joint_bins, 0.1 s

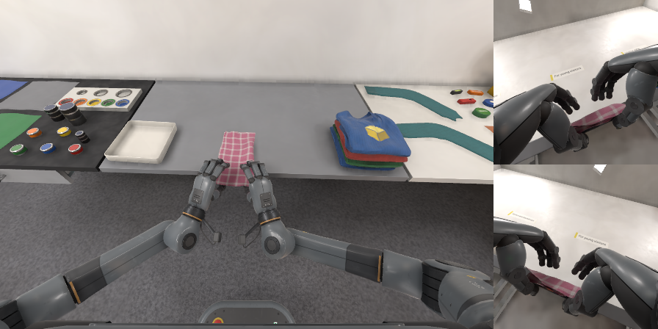R joints 21 40 -71 96 -92 -60 139, 507 3 783, 86 37 -35, 39 -1 92, 50, tips 17 14 124, 27 80 125, 6 81 124, -16 80 121. L joints 5 47 -48 99 -114 -43 161, 515 74 781, 82 -44 -36, -39 2 -92, 50, tips 17 -15 123, 27 -80 125, 6 -83 124, -16 -80 121. Torso joints 544. Base. Head 0 50. Camera 127 0 1294, 64 0 -77, 0 -100 0

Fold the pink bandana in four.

128 128 128 129 128 128 127 132 128 128 128 128 128 128 128 128 128 128 126 128 127 128 128 129 128 128 127 117 128 128 128 128 129 128 128 129 128 128 129 128 128 128 128 128 128 128
